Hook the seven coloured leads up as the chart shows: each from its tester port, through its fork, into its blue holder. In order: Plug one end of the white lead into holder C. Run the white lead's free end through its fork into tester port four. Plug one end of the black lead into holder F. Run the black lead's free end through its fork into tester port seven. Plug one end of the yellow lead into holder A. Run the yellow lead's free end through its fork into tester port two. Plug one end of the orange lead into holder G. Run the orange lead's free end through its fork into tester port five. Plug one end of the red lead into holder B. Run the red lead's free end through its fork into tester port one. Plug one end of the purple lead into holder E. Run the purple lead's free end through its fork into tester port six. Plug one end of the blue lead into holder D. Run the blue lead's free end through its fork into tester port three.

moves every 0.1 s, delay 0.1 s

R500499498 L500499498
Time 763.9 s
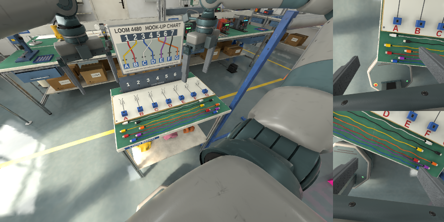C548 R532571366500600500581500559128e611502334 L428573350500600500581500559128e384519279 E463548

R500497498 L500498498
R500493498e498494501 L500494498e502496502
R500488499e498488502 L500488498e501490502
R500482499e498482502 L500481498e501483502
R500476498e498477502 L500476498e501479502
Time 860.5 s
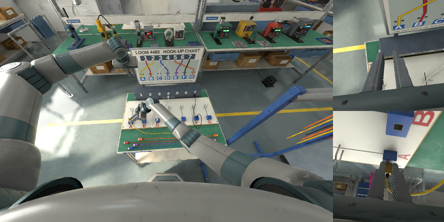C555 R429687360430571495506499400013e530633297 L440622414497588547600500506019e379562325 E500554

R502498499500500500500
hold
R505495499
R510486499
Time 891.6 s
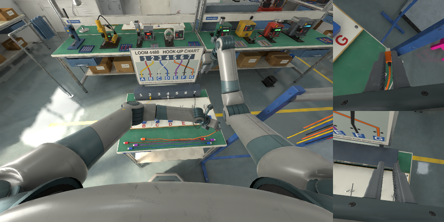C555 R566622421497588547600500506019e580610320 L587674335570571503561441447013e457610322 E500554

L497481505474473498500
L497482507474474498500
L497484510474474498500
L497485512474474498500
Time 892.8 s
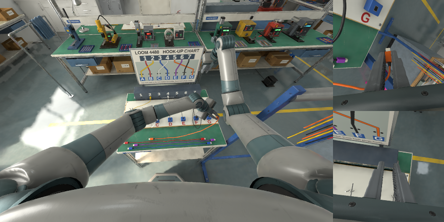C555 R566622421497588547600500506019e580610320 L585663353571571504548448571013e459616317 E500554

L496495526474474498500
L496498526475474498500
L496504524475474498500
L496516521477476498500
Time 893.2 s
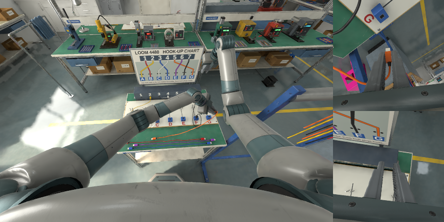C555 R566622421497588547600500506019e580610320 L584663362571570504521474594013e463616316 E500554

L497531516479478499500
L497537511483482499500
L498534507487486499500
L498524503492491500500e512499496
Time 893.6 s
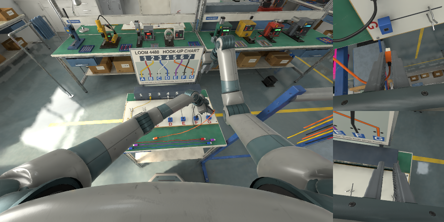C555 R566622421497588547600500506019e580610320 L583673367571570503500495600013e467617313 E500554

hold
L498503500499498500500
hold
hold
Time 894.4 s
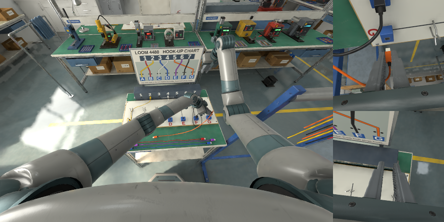C555 R566622421497588547600500506019e580610320 L583678368571571504494500600013e470618312 E500554

L499510500500501501500
L499513500
L499512500
L499510499501500500500
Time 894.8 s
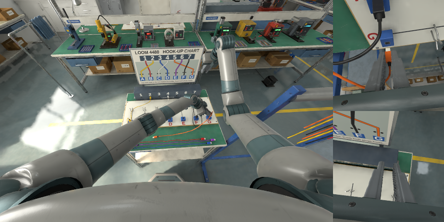C555 R566622421497588547600500506019e580610320 L583681368570571503495500600013e472617311 E500554

L499509499
L499507499
L499506499
L498507498
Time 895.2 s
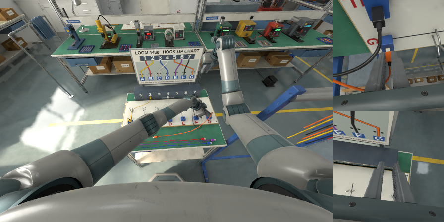C555 R566622422497588547600500506019e580610320 L584685369571571504495500600013e474617310 E500554

L499510498500499501500
L498511498500499502500
L498512498e510493503
L498511498e509493503
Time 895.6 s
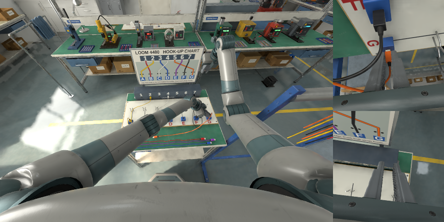C554 R566622422497588547600500506019e580610321 L584687369571571504494500600013e475617310 E500554

Le507494502
L498507498
hold
hold
L498502498
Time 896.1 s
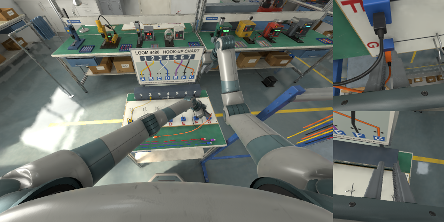C554 R566622422497588547600500506019e580610321 L584687369571571504494500600013e475617311 E500554

L499498499500500501500
L499497499
hold
hold
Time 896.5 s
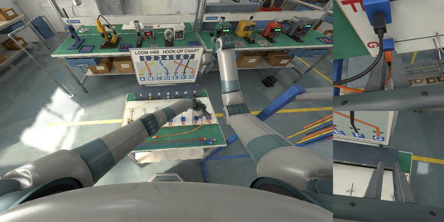C555 R566622422497588547600500506019e580610320 L583687368570571504494500600013e474617311 E500554

hold
hold
hold
L499497498500500499510
L499497498500500499506
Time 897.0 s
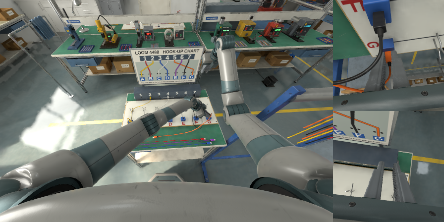C555 R566622421497588547600500506019e580610320 L583687369570571504494500600021e474616311 E500554

L498497498
hold
L495494499
L490486498
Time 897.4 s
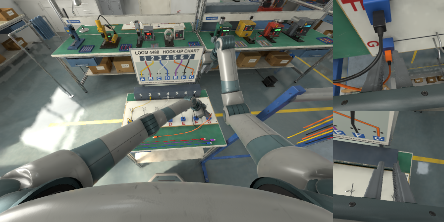C555 R566622421497588547600500506019e580610320 L583686368570571504495500600019e473617311 E500554

L481475495500500501500
L471466489500500503500
L462464479500501505500
L456467468500501509500
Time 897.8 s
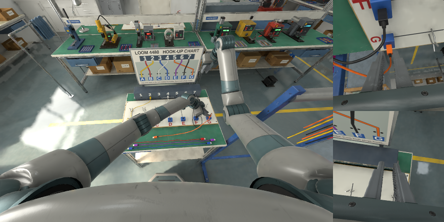C555 R566622421497588547600500506019e579610320 L577678367569572504494500600019e464619312 E500554

L452473459499501511500e450504508
L449478456499501513500e453500507
L444484459498501514500e457499505
L439491463498501515500e464508494
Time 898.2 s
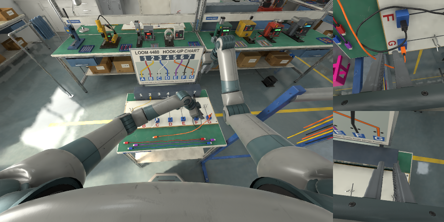C555 R566622421497588547600500506019e580610320 L560669354559581504495499600019e446622315 E500554

L435498468498501515500e472519482
L432503472498502515500e478528472
L430506476498502515500e481529469
L429508477498501515500e476521476
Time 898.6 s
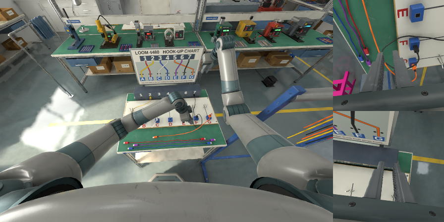C555 R566622421497588547600500506019e580610320 L538668344545589503496499600019e434627310 E500554

L429509478499501516500e469510485
L429509478499501516500e463501492
L430509478499501515500e461497494
L430509478498501515500
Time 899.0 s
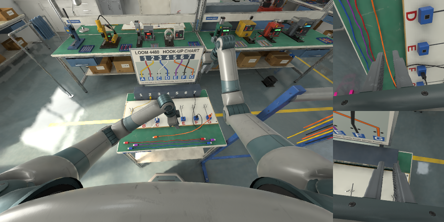C555 R566622422497588547600500506019e580610320 L511671337526596502497499600019e420632303 E500554

L430512478498501515500
L431516479498501515500
L437524482499501514500e464497487
L447533488499501512500e470498487
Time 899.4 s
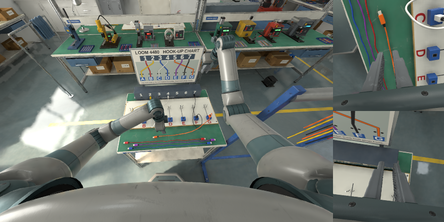C555 R566622422497588547600500506019e580610320 L488676330510599501498499600019e406632298 E500554

L459536493499500510500
L471531495499500507500
L482520497
L491510498500500502500
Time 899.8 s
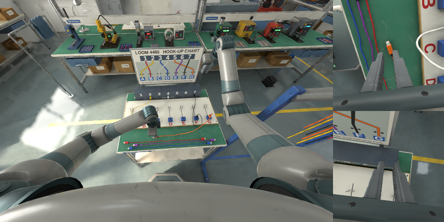C555 R566622422497588547600500506019e580610320 L477687329501600500498500600019e400632294 E500554

hold
hold
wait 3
L501499500
hold
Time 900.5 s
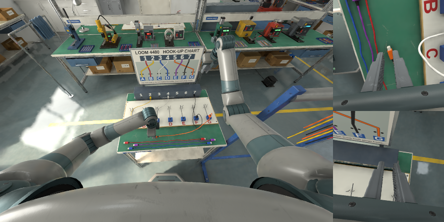C555 R566622422497588547600500506019e580610320 L476688329500600500498500600019e399632294 E500554

hold
L500500499
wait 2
R493503491500496500500 L499495501504504502500
R484508482500492500500 L498490504508509505500
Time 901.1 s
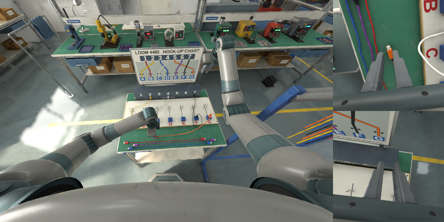C555 R566622422497588547600500506019e580610320 L476689329500600500498500600019e399632294 E500554

R473515469500485500500 L497483507514516509500
R465519461501480500500 L497477509518521511500
R459523454501476500500 L497474510521524513500e501484520
R456524451500475501500 L496472511523525514500e499482521
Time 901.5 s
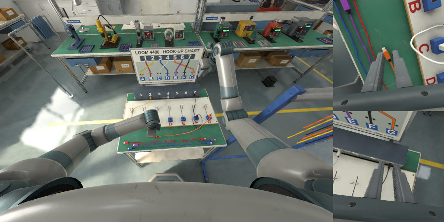C555 R557627412489588546597500524019e581619312 L475683331492598518518484597019e400629299 E500554

R455525450500474501500 L495472512523526515500
R454526450500474501500 L495472512523526515500
R454526449500473501500 L495472514523527515500
R453526449499473501500 L494470517522527514500e489476518
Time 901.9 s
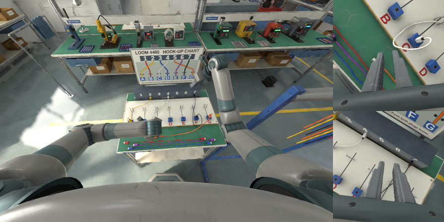C555 R541637395475588541586500552019e581629302 L474674336486587548551465578019e399623305 E500554

R453526449499473501500 L491467526519528515500e480465523
R453526449500473501500 L487464537515529515500e472454524
R453526450500473501500 L483464547508527515500e466446523
R454526450500473501500 L480466554502523513500e464440521
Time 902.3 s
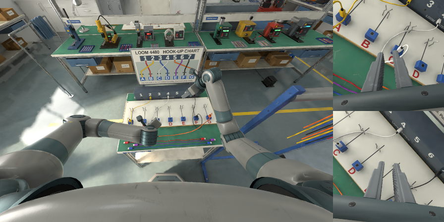C555 R527645381465588533568500573019e580635296 L471664344492573568576461551019e393614311 E500554

R454526450500474501500 L479468557496519512500e467438519
R455526449500474501500 L479470559492516510500e472439516
R455526449500474501500 L479471559490514510500e478441514
R455526450500474501500 L479472559489513509500e483445512
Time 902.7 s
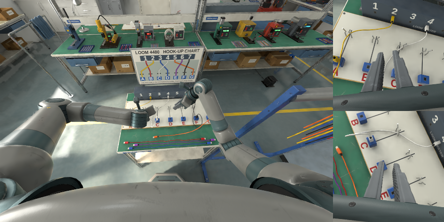C555 R509655361455587519538500592019e578641287 L464652367498574567593476529019e381588319 E500554

R456529452500475501500 L479472559489513509500e491447513
R458533453500476501500 L479472559489512509500
R462539456500477501500e486511485 L480473557490512509500
R465543460500479501500 L482475552491511508500
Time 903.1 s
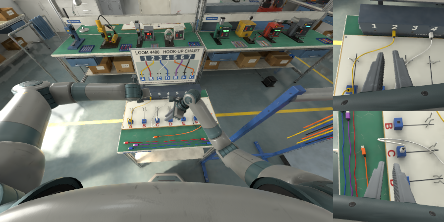C555 R494666345451587505509500600019e574645282 L457643387498582557598491516019e379571323 E500554

R469546464500482501500 L486479542493509507500
R473544469500484501500 L490484530495507505500
R479536475500488501500 L494490516497504503500
R486525482500491500500
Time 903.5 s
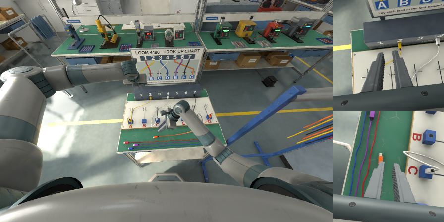C555 R484680335451587495489500599019e571647278 L452637401498586551600499507019e381565326 E500554

R492514489
hold
hold
hold
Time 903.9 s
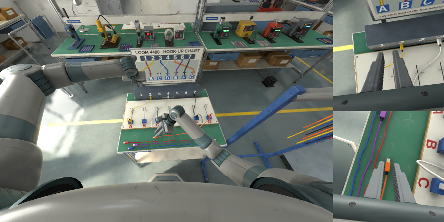C555 R480687330451587491481500598019e569648276 L451636403497587550600500505019e381564326 E500554

hold
L501499499
R501499499
R502499500
R503499500
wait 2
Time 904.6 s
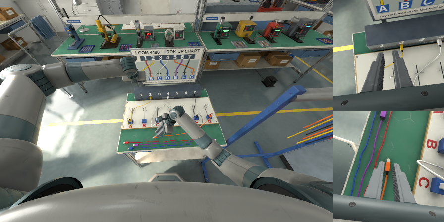C555 R480687331451587491481500598019e570648276 L451636403497587550600500505019e381564326 E500554

hold
R500507498500499501500
R499514498
R498519498
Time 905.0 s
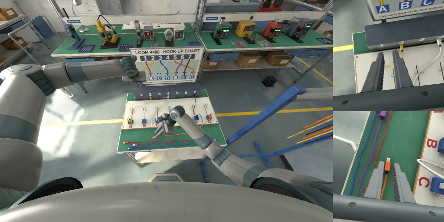C555 R480689330451586490481500598019e570648276 L451636403497587550600500505019e381564326 E500554

R497519498501499500500
R497517498
R498514498
R499509499
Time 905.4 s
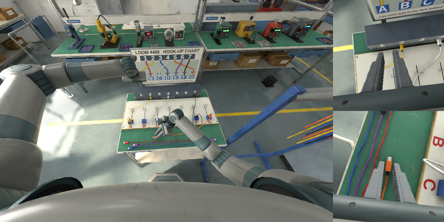C555 R479695330451587490480500598019e569649274 L451636403497587550600500505019e381564326 E500554

hold
hold
hold
hold
R500499499500500500481
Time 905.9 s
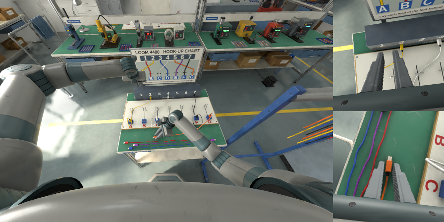C555 R479697330451587490480500598019e569649274 L451636403497587550600500505019e381564326 E500554

hold
hold
hold
R501492499
R501482499e498499503
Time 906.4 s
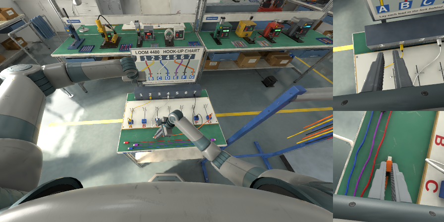C555 R479697330451587490480500598011e569649274 L451636403497587550600500505019e381564326 E500554

R509470500500504500500e503499500
R521461501500510500500
R536457502500517500500
R549457502500522500500
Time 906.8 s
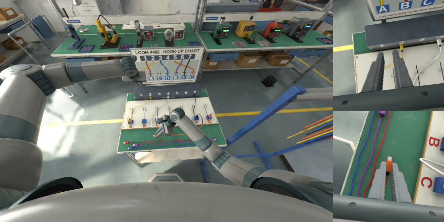C555 R483686330451587494487499599011e573649272 L452636403498587550600500505019e381564326 E500554

R556458502499526501500
R561459504499528501500e531501476
R563462506499530500500e528501475
R565467508500531499500e526500476
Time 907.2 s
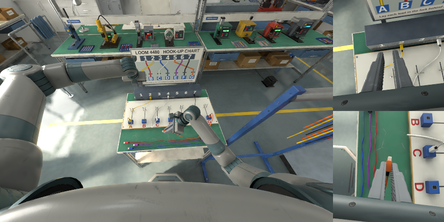C555 R501672332450586509518500598011e584650264 L451636403497587550600500505019e381564326 E500554

R568472511500532499500e525499477
R570478515500533500500e523498477
R572484518500535500500e520498478
R573489520500536500500e516499480
